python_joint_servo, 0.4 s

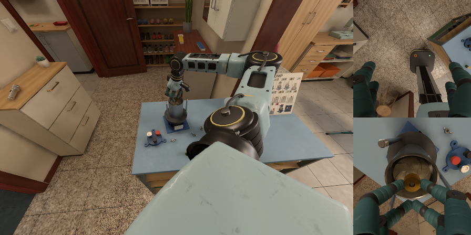R joints 58 97 -67 102 90 -71 -80, 413 -512 235, 17 -1 -99, 7 100 0, 21, tips 18 -18 131, 19 19 131, -19 6 127, -19 -6 127. L joints 153 30 -127 82 -40 101 -51, 441 181 560, 0 0 -100, 0 -100 0, 112, tips 19 66 131, 19 -66 131, -19 -66 131, -19 66 131. Torso joints 801. Base. Head -57 50. Camera 97 -66 697, 35 -54 -77, -83 -55 0
right.servo_j([1.014, 1.686, -1.166, 1.780, 1.569, -1.245, -1.391])
right.gripper.move(0.021)
right.move_thumb(0.018, -0.018, 0.131)
right.move_index(0.019, 0.019, 0.131)
right.move_middle(-0.019, 0.006, 0.127)
right.move_ring(-0.019, -0.006, 0.127)
left.servo_j([2.678, 0.522, -2.224, 1.438, -0.691, 1.757, -0.894])
left.gripper.move(0.112)
left.move_thumb(0.019, 0.066, 0.131)
left.move_index(0.019, -0.066, 0.131)
left.move_middle(-0.019, -0.066, 0.131)
left.move_ring(-0.019, 0.066, 0.131)
torso.move(0.801)
base.move(0.000, 0.000, 0.000)
head.move(-0.988, 0.870)

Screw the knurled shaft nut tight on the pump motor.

right.servo_j([0.982, 1.636, -1.115, 1.797, 1.400, -1.403, -0.160])
right.gripper.move(0.006)
right.move_thumb(0.019, -0.003, 0.125)
right.move_index(0.019, -0.005, 0.121)
right.move_middle(-0.019, -0.003, 0.122)
right.move_ring(-0.019, 0.003, 0.122)
left.servo_j([2.680, 0.525, -2.224, 1.439, -0.692, 1.757, -0.894])
base.move(0.000, 0.000, -0.001)
